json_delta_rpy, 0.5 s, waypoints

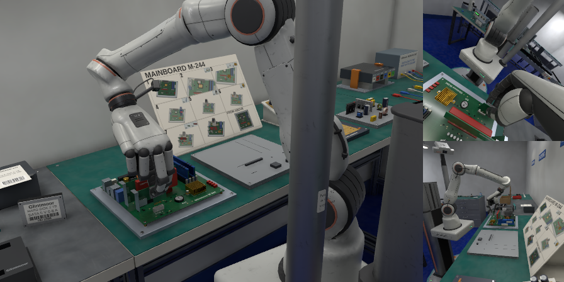R 396 217 79, 1 0 -100, -99 -17 -1, 4, tips 21 54 176, 34 79 178, 8 79 178, -14 61 79, -31 60 72. Base. Camera -427 494 534, 82 -43 -38, -48 -88 -4

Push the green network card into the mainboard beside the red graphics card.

{"arm": {"position": {"x": 0.7, "y": -0.2, "z": -6.5}, "rotation": {"roll": 0.6, "pitch": 1.3, "yaw": -0.5}, "grip": 0.00, "thumb": {"thumb_x": 2.1, "thumb_y": 18.4, "thumb_z": -6.0}, "index": {"index_x": -2.0, "index_y": -9.5, "index_z": -3.3}, "middle": {"middle_x": -0.5, "middle_y": -8.7, "middle_z": -3.9}, "ring": {"ring_x": -0.2, "ring_y": 0.3, "ring_z": -0.3}, "little": {"little_x": 0.5, "little_y": 0.0, "little_z": 0.0}}, "base": {"forward": 0.1, "left": 0.1, "turn_left": 0.0}}
